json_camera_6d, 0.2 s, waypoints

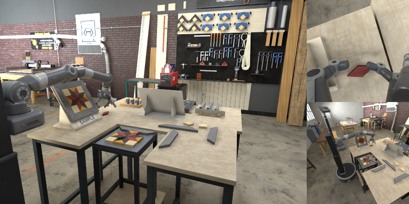R -466 50 1813, -26 89 36, 68 -10 73, 44, tips 0 -35 157, 30 125 156, 0 33 160, -30 124 157. Base. Camera 543, 1 -97 -24
{"arm": {"position": [-0.466, 0.050, 1.813], "rotation": [-0.687, -0.436, 0.581, 0.678, -0.098, 0.728], "gripper": 0.044, "thumb": [0.000, -0.035, 0.157], "index": [0.030, 0.125, 0.156], "middle": [0.000, 0.033, 0.160], "ring": [-0.030, 0.124, 0.157]}, "base": [0.000, 0.000, 0.000]}

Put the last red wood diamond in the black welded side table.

{"arm": {"position": [-0.466, 0.051, 1.814], "rotation": [-0.521, -0.357, 0.776, 0.840, -0.052, 0.540], "gripper": 0.041, "thumb": [0.000, -0.036, 0.159], "index": [0.030, 0.123, 0.158], "middle": [0.000, 0.028, 0.158], "ring": [-0.030, 0.123, 0.158]}, "base": [0.000, 0.000, 0.000]}
